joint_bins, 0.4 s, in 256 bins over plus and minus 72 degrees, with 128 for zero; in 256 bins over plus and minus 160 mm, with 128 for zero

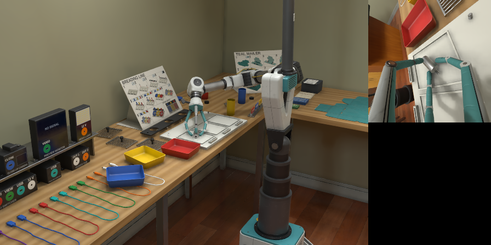R joints 72 35 -83 91 -63 69 -76, 433 81 886, -37 62 -69, 36 -59 -72, 38, tips 0 -26 200, 22 11 199, -22 11 199. Torso joints 317. Base. Camera -685 2014 1794, 49 -80 -35, -85 -53 0

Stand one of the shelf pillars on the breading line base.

126 129 129 127 130 128 125 37 128 134 128 122 125 128 134 125 128 128 128 128 128
